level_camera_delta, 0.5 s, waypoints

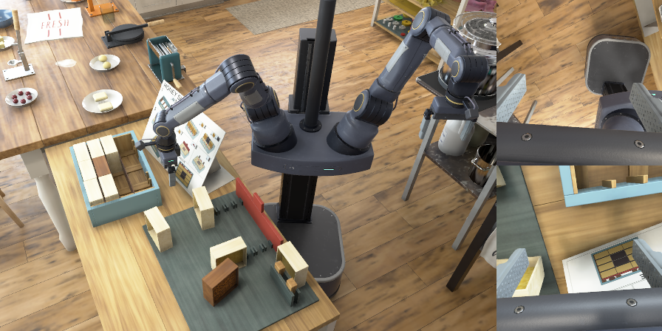R -268 1157 1160, -7 100 3, -38 -5 93, 110. L 583 858 1025, 0 100 0, -100 0 4, 110. Base. Camera 1314, 1 70 72, 100 -2 0

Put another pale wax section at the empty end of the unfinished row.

R631513408504503496500 L501500500500500500500 B500500500
